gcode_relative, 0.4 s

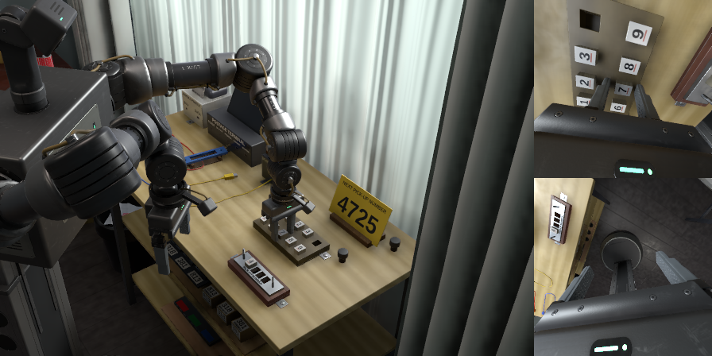R 372 -108 332, 0 0 -100, 0 -100 0, 110. L 506 319 36, 0 0 -100, -65 -76 0, 43. Base. Camera 751 -957 1164, -18 79 -59, 97 22 0

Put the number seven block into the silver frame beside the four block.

T2 G91 G1 X0.0 Y0.0 Z-0.4 A-0.1 B0.0 C0.0 S3.1
